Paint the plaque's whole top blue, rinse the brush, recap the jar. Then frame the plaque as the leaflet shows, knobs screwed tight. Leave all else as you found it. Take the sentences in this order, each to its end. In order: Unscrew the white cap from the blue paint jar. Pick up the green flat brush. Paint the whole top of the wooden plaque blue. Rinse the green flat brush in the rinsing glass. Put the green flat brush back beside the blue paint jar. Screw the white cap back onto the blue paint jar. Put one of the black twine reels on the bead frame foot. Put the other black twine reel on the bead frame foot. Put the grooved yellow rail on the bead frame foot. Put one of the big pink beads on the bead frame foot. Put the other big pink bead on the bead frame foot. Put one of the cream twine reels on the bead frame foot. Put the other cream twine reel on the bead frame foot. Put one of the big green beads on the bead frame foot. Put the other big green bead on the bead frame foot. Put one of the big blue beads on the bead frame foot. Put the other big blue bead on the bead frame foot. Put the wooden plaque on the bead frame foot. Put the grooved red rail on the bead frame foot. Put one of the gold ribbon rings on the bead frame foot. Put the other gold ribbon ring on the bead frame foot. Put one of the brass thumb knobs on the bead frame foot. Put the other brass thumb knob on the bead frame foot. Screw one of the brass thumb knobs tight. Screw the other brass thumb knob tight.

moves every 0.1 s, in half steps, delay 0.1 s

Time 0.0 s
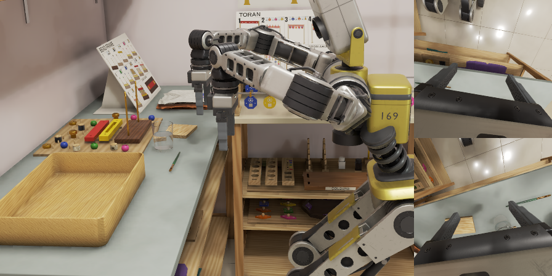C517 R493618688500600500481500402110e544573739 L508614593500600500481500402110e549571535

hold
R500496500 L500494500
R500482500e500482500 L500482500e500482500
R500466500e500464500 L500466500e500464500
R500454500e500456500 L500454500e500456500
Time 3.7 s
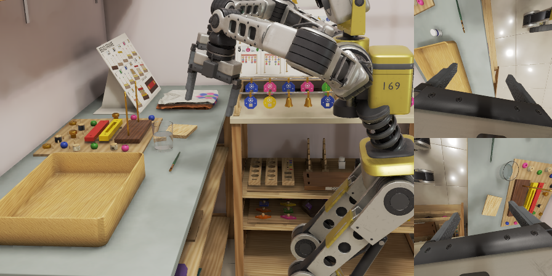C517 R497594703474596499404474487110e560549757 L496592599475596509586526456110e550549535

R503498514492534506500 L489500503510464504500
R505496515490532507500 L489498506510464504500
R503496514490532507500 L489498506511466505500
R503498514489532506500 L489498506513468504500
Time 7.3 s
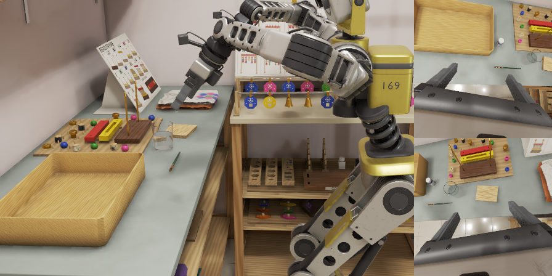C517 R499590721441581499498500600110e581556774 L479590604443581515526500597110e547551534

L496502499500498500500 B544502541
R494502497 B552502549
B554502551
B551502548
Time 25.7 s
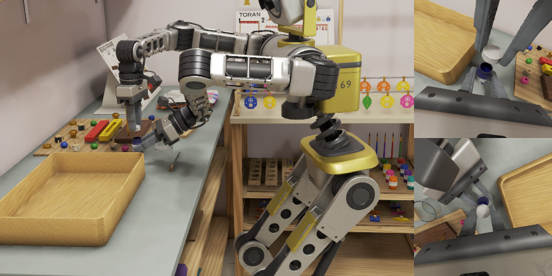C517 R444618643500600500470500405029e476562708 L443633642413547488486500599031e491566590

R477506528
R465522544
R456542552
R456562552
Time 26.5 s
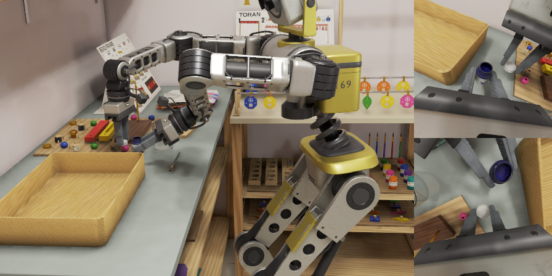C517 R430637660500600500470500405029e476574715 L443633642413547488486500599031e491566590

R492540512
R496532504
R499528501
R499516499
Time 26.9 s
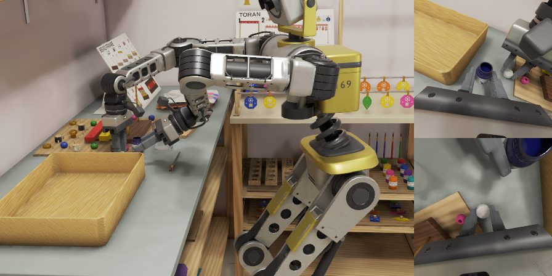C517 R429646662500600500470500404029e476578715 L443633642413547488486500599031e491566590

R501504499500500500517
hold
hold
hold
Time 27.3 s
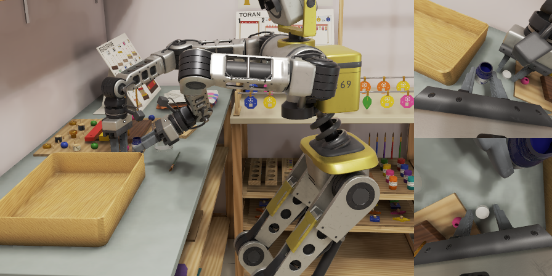C517 R429647662500600500471500404046e476578715 L443633642413547488486500599031e491566590

hold
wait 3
R502482504 L505506515500504500500
R500462506500502500500 L511516532500510500500
R502446510500512503500 L517524552500518500500
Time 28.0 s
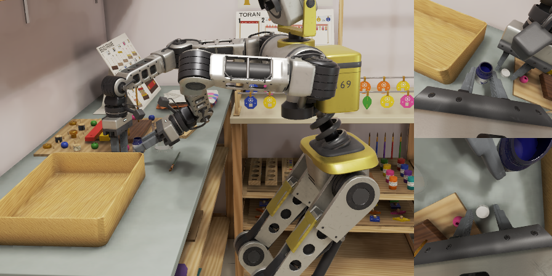C517 R429643662500600500470500405046e476576716 L444634646412547491490500599031e491567591

R505448510499522504503 L519532562500522500500
R505458515497530506503e507472528 L514536543500516500500
R505468518496534507500e510474534 L506536520501508501500
R505472518496536507500e510478531 L502532507
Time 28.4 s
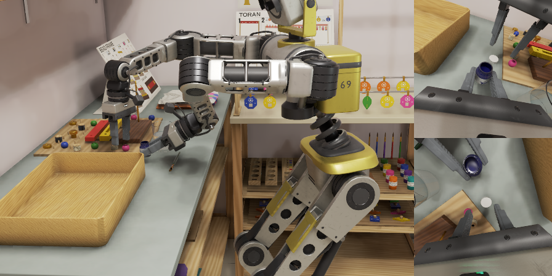C517 R430633665495600498451496413049e478570722 L447642655412547501501500600031e491573597

R506474520497536506500 L500524503
R506474520497534506500 L500512500
R506472520496534507503
R506474520496536507500 L501502499
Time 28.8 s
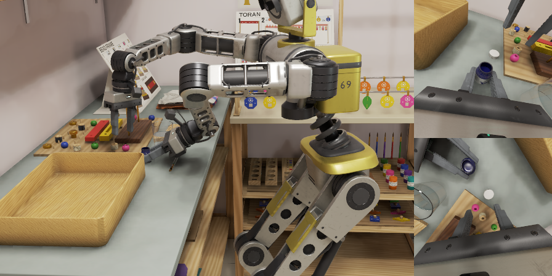C517 R431627670489599498429491430052e480566729 L447645655412547502502500600031e491576597

R506474520496536507500
R505472518496536507500 L501502499499500499500
R505472518493536507500
R506474520492534506500
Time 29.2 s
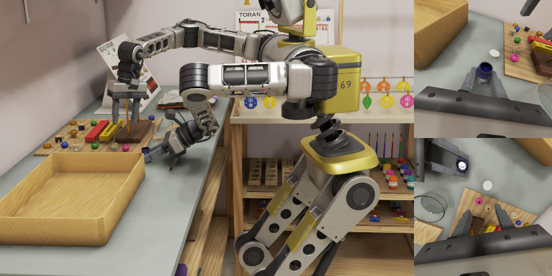C517 R432621674482598498413484453052e483563734 L447645655412547502502500600031e491575597

R506474520492534506503
R506474517493534507500
R505472518493534507500
R506472520490534507500
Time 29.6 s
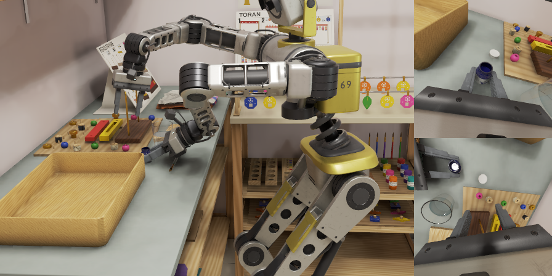C517 R434615678476597498405476478055e486561740 L447645655412547502502500600031e491575597

R506474520490534507500
R505472518492534506500
R505472518492534506503
R506474520489534506500
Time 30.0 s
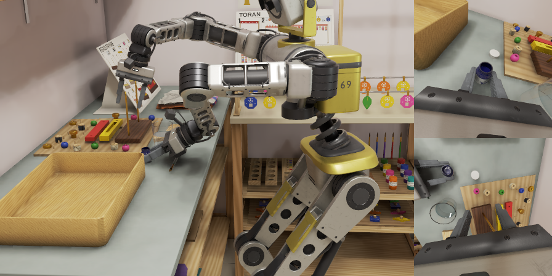C517 R435609682470596498405471506058e490559745 L447645655412547502502500600031e491575597

R506474520488534507500e519488521
R506474520488534507500
R506472520486534506500
R505472518486532506500
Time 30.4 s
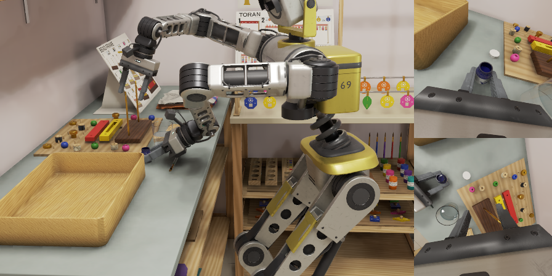C517 R437603687464593497412468534058e494557750 L447645655412547502502500600031e491576597

R505474518486532506500
R506474520486532506500
R506472520486532506500
R506474520486534506500
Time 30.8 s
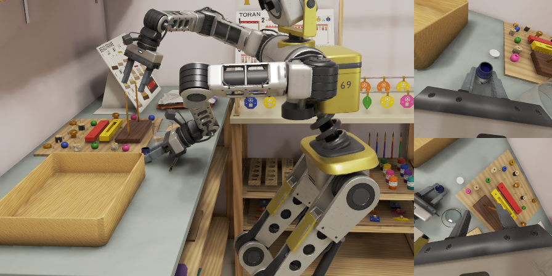C517 R438597691459591496425468558058e498557754 L447645655412547502502500600031e491576597

R506476520486534506500
R506480522485532508500
R509486525483530506500
R509494528482530505500
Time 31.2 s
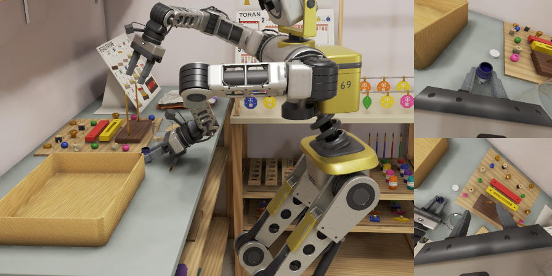C517 R440592696453588496444473578058e503558758 L447645655412547502502500600031e491576597

R511498529482530505500
R511498529482530508500
R511498532482530508500e533508526
R511500532480530506500
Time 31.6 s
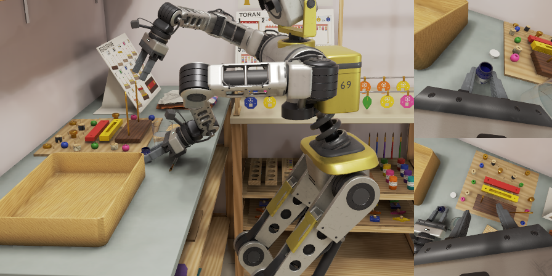C517 R442592703448585496465483592058e510561764 L447645655412547502502500600031e491575597

R510500531480530506500
R511500529482530505500
R509500528485528505500
R508500524487522505500
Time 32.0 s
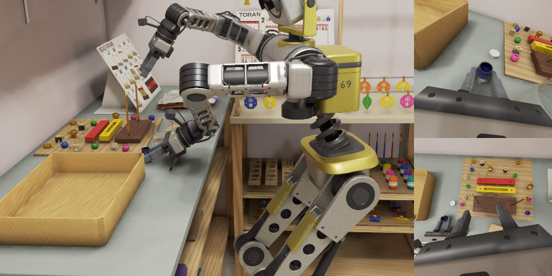C517 R445591709443582496488496599058e516564769 L447645655412547502502500600031e491575597

R505500515490514502500
R502500507496506502500
hold
R500500500500500500500
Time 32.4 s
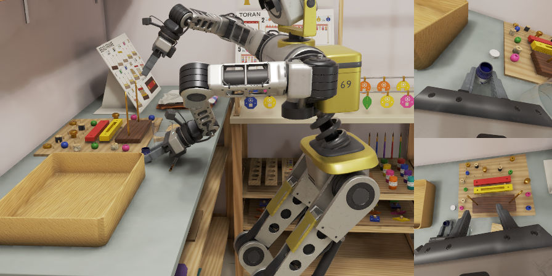C517 R446591712441581497494500600058e519565770 L447645655412547502502500600031e491575597

hold
L500502500500500500527
hold
hold
hold
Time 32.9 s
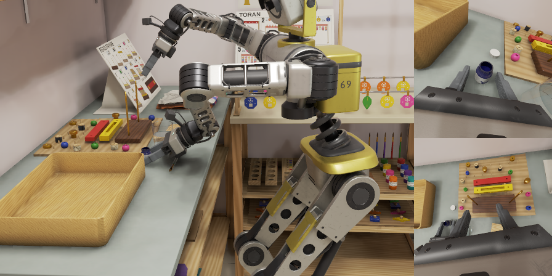C517 R445591712441581497494500600058e519565770 L447645655412547502502500600058e491576597

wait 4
R504506490503496497500 L503482500
R509514478505488494495 L507464498
R513524466511480491500 L511444491500500497500e502452483
R517534456514476488495 L514428483498502496500e505436466
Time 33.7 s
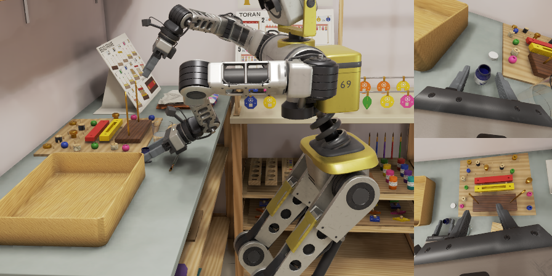C517 R447593708444583496488497599053e516564769 L448640655412547502502500600058e491570595

R521538448515472487500 L513424463500504492500e511430444
R521538446515470487494 L512428443498504487500
R521538446515470487500 L511432436498506485500
R521538448516470485495 L510432433498506485500
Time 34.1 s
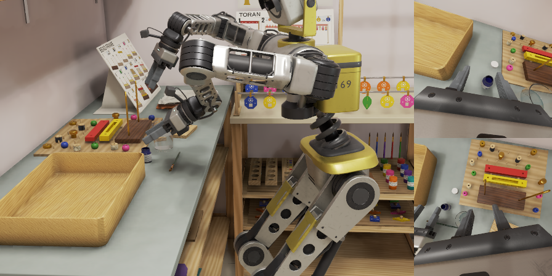C517 R451602697454588494466488593042e507562763 L451623645416554504505501600058e495554579

R521536448518470487500 L512432435498506485500e549436412
R521536448515470487496e458486460 L512432435498506485500e559442416
R522538447514470485500e460488457 L512432435498506485500e565450419
R519536447512470487497 L512432435498506485500e571458424
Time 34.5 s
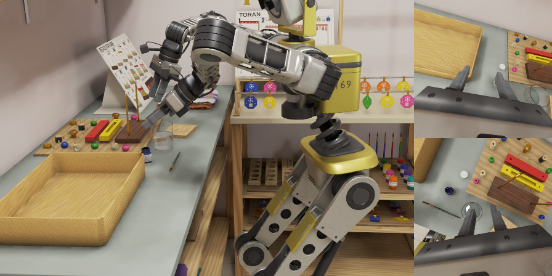C517 R456611684466594497441482579033e498560754 L454606629424565507511501599058e508542560

R519538447512470487500 L512436432498504485500
R522538447509468487500 L513440427498504485500
R522536447507468487500 L514454420498506485500
R522536447505468486496 L515470413499508483500
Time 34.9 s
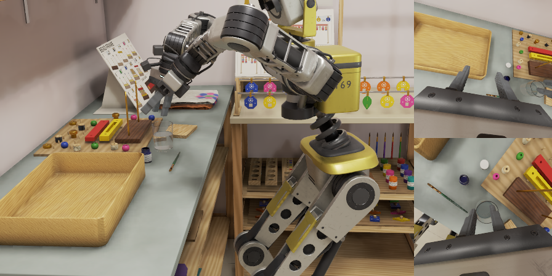C517 R460619673475597497425482563030e489560744 L457594615431572509514501599058e524538543

R521536446505466486500 L515486410498506485500e569522438
R519536447505466486500 L516496416497506486500e559524451
R521536448505468486500 L513500436497504489500e544524465
R521536448505468486497 L508502456498502493500e528518479
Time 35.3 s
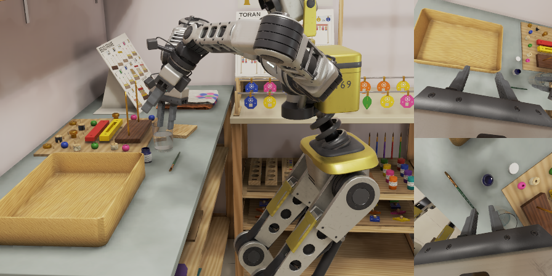C517 R465627661487599497409490541026e482563732 L460591596440579512519500598058e537544532

R520536450505468486500 L502502477
R518532454505470489500 L500500494500500497500
R514524464504478490500
R511516477503486494500 L500500500
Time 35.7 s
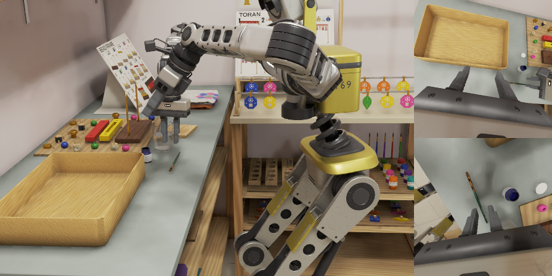C517 R469634651498600500402498519023e478567721 L461591592443581512520500598058e539545530

R505508489500492497500
hold
R500500500
hold
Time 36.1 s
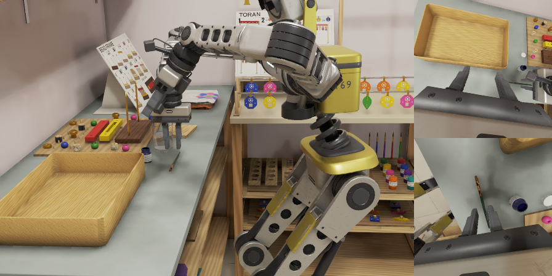C517 R470636648500600500401500514023e477568719 L461591592443581512520500598058e539545530

R500502500
R499514499
R499528499
R499538499
R500544500500498500500e497516489
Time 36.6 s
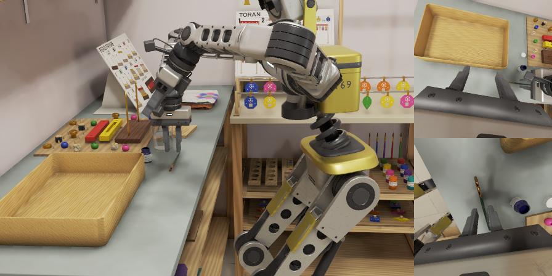C517 R470641648500600500401500514023e477571719 L461591592443581512520500598058e539545530

R501540499
R501532499
R499520499
hold
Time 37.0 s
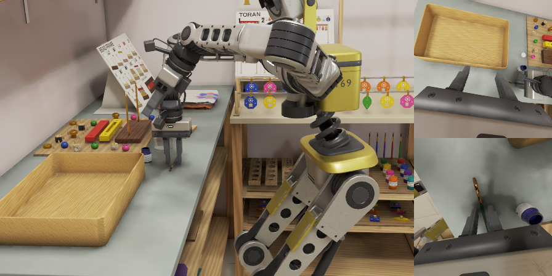C517 R470648648500600500401500513023e476574717 L461592592443581512520500598058e539544530

hold
R500502500500500500477
hold
hold
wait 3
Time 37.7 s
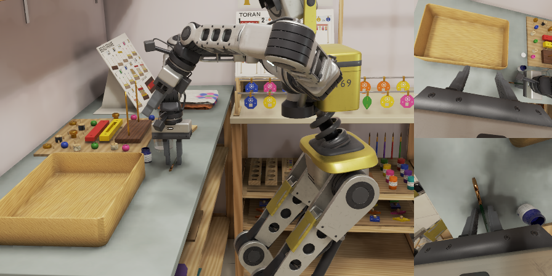C517 R470648648500600500401500513009e476574717 L461591592443581512520500598058e539544530

hold
hold
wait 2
R500482500 L502500507506498497500
R500460500 L502502515511496494497
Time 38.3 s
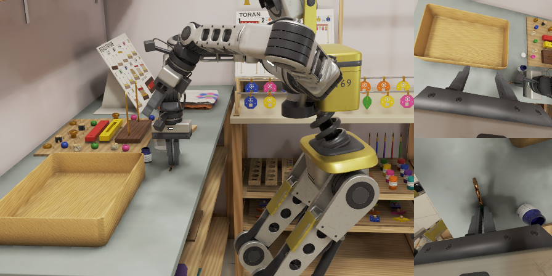C517 R470647648500600500401500513006e476573718 L461591593443581513519498598058e538544530

R504432504 L504502525518496489500
R510414507 L507502534525494488495
R513412509499506499500 L507502539529490486500
R515426511498516496500 L508500541529490483496
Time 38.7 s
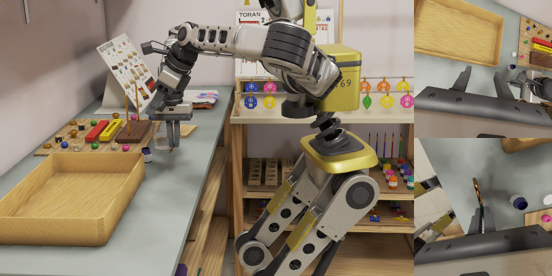C517 R472629649500600499401500515006e478565721 L462592599450583524513479597051e536545531

R506456508497526494500 L508500541531492482500
R496482502496532493500 L508500541532492483496
R493494499494534492500 L506502541532490483500
R494496497493534493500 L506500541529490483496
